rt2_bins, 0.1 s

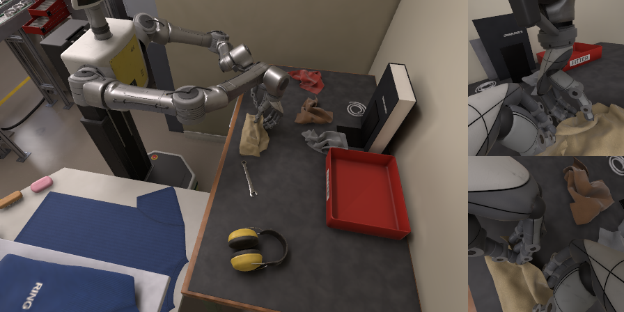R 698 -19 985, -53 -28 -80, 67 44 -60, 34, tips 14 25 134, 25 75 136, 6 75 135, -11 75 131. L 677 52 1009, 0 -41 -91, -99 12 -6, 0, tips 18 -47 133, 24 -57 135, 7 -57 134, -11 -53 131. Base. Camera 775 -879 1820, -14 61 -78, 98 22 -1

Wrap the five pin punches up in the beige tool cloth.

0 129 128 127 129 126 126 191 128 130 128 128 127 128 128 127 128 128 127 128 128 128 128 128 128 128 255 128 128 128 128 128 128 128 128 128 128 128 128 128 128 128
